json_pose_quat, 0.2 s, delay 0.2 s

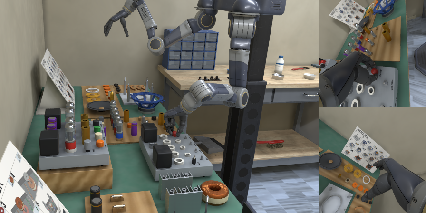R 540 -376 375, 0 0 -100, 100 0 0, 96, tips 15 -12 123, 21 106 124, 4 106 125, -13 107 122, -28 104 102. L 379 310 60, 0 0 -100, -59 81 0, 12, tips 15 -33 124, 24 -60 125, 6 -60 125, -10 -41 57, -21 -41 51. Base. Camera 774 1480 595, -25 -91 -33, -97 25 6
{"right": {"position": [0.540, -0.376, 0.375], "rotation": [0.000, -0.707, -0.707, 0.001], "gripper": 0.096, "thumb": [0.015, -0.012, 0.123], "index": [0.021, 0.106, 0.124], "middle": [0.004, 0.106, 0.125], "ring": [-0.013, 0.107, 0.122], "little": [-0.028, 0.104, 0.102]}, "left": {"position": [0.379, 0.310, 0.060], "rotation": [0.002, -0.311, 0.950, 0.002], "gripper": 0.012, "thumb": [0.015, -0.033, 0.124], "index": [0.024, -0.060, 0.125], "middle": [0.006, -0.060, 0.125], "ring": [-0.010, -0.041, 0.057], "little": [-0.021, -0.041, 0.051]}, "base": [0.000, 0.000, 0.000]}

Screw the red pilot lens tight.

{"right": {"position": [0.541, -0.376, 0.375]}, "left": {"rotation": [-0.001, -0.022, 1.000, -0.001], "gripper": 0.015, "thumb": [0.015, -0.031, 0.124], "index": [0.024, -0.062, 0.125], "middle": [0.006, -0.062, 0.125], "little": [-0.022, -0.041, 0.052]}}
